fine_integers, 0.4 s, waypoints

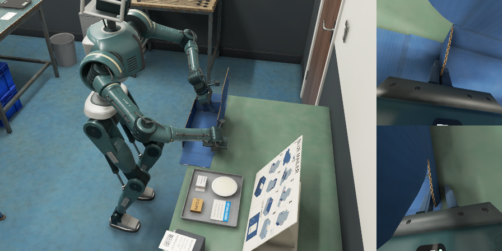R 541 -161 825, -3 55 -83, 100 3 -2, 26. L 479 116 823, 46 1 -89, 2 -100 1, 3. Base. Camera 710 -1486 2080, -17 74 -65, 98 22 -1
54075,-16053,82452,-18508,-19051,-5447,2633,47886,11581,82348,-30507,-391,-7476,265,0,0,0

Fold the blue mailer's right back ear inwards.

52560,-16608,85164,-19219,-18371,-7860,5410,47608,11673,81310,-30506,-373,-7577,0,0,-1,0
